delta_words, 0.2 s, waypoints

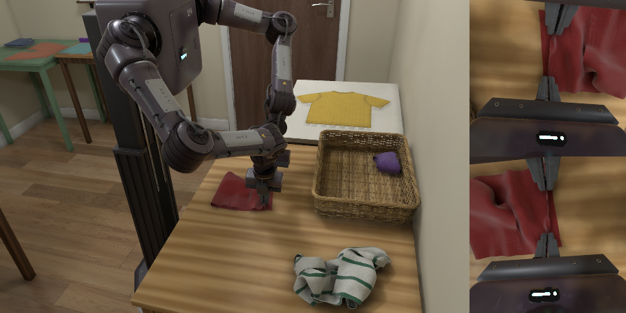R 36 801 962, -2 99 17, 97 6 -25, 2. L 66 801 1057, -10 98 -15, -96 -6 26, 2. Base. Camera 820, -4 54 84, 100 8 0

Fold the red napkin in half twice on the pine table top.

R near 1 tipaway 0 open 28 L away 1 tipaway 0 open 28
